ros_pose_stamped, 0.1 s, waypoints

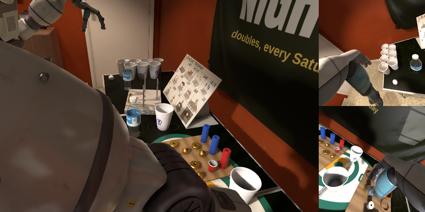R 509 -685 199, 1 1 -100, 100 -2 1, 24, tips 21 35 153, 33 80 155, 9 80 154. L 314 581 374, 2 2 -100, -87 -50 -3, 119, tips 21 14 152, 30 -130 154, 6 -130 154. Base. Camera 333 -846 624, 26 81 -52, 96 -28 5
right_pose: {position: {x: 0.5087, y: -0.6846, z: 0.1993}, orientation: {x: 0.714, y: 0.701, z: 0.007, w: 0.002}}
right_gripper: {position: 0.0244}
right_thumb: {thumb_x: 0.0215, thumb_y: 0.0354, thumb_z: 0.1533}
right_index: {index_x: 0.0333, index_y: 0.0801, index_z: 0.1546}
right_middle: {middle_x: 0.0087, middle_y: 0.0804, middle_z: 0.1543}
left_pose: {position: {x: 0.3137, y: 0.5810, z: 0.3742}, orientation: {x: -0.866, y: 0.500, z: -0.003, w: 0.013}}
left_gripper: {position: 0.1190}
left_thumb: {thumb_x: 0.0214, thumb_y: 0.0135, thumb_z: 0.1519}
left_index: {index_x: 0.0299, index_y: -0.1296, index_z: 0.1536}
left_middle: {middle_x: 0.0058, middle_y: -0.1301, middle_z: 0.1545}
base: {forward: 0.0000, left: 0.0000, turn_left: 0.000}

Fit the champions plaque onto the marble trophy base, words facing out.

right_pose: {position: {x: 0.4889, y: -0.7494, z: 0.1648}, orientation: {x: 0.707, y: 0.708, z: 0.001, w: -0.001}}
right_gripper: {position: 0.0236}
right_thumb: {thumb_x: 0.0216, thumb_y: 0.0349, thumb_z: 0.1534}
right_index: {index_x: 0.0336, index_y: 0.0802, index_z: 0.1548}
right_middle: {middle_x: 0.0087, middle_y: 0.0813, middle_z: 0.1546}
left_pose: {position: {x: 0.3140, y: 0.5807, z: 0.3743}, orientation: {x: -0.864, y: 0.503, z: -0.004, w: 0.012}}
base: {forward: 0.0001, left: -0.0001, turn_left: 0.001}
